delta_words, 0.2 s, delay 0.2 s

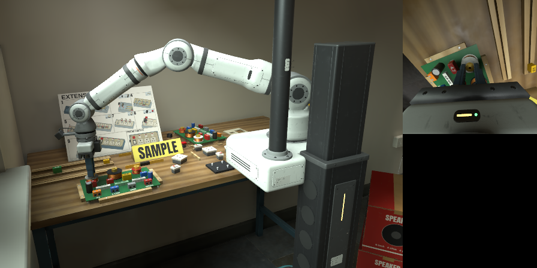R -403 491 1095, 1 100 0, -16 0 99, 20. Base. Camera 544, -1 31 95, 100 2 0

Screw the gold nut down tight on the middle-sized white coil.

R left 1 tipaway 1 cw 52 close 20 B500500500
